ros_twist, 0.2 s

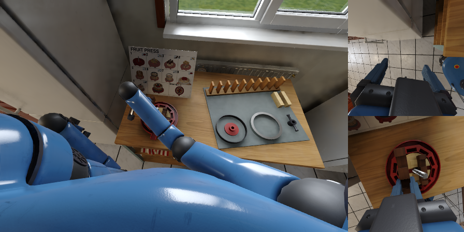R 463 198 141, 22 -16 -96, -8 -99 14, 23. L 287 512 167, 23 33 -92, -21 -90 -38, 94. Base. Camera 94 9 785, 47 6 -88, 12 -99 0

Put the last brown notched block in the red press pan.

right_twist: {linear: {x: -0.068, y: -0.057, z: -0.146}, angular: {x: -0.08, y: 0.05, z: -0.05}}
right_gripper: {position: 0.000}
left_twist: {linear: {x: 0.000, y: 0.000, z: 0.000}, angular: {x: 0.00, y: 0.00, z: 0.00}}
left_gripper: {position: 0.094}
cmd_vel: {linear: {x: 0.000, y: 0.000}, angular: {z: 0.00}}
